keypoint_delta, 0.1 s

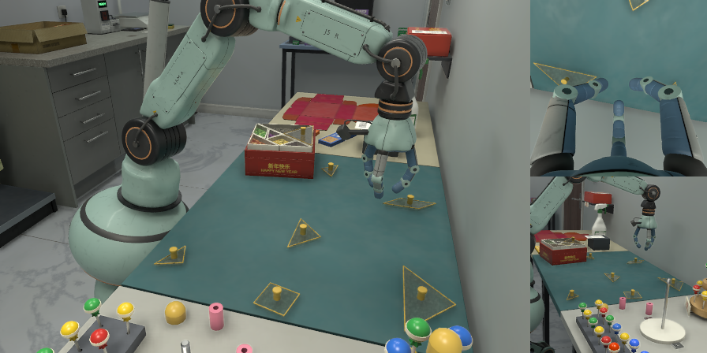R 237 381 731, 0 100 1, 52 -1 85, 36, tips 0 -26 147, 23 13 146, -22 13 146. Base. Camera 537, 0 44 90, 100 0 0

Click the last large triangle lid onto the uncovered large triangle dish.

R519523437518500495482500500t500501500i500500500m500500501
